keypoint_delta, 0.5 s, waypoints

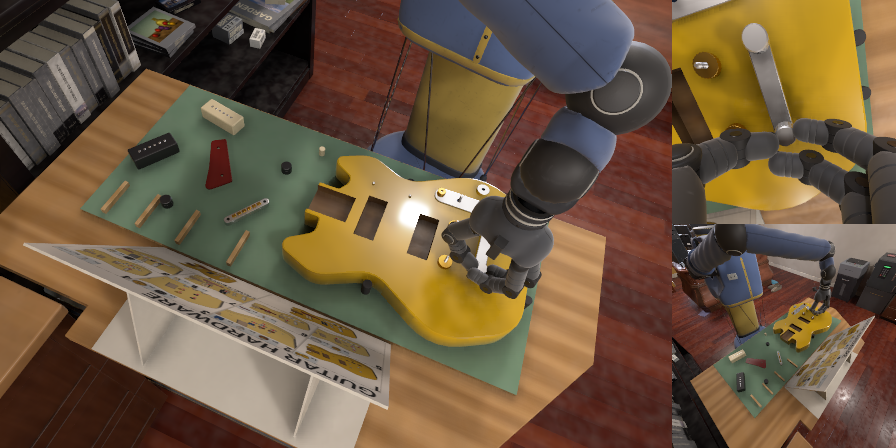R 274 636 312, 0 100 -1, 76 -1 -65, 1, tips 0 -16 159, 15 17 161, -15 -3 155. Base. Camera 716, 6 85 52, 100 -8 0

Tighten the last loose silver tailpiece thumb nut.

R502502500505500497496500502t500516490i500481490m500498499 B500500500
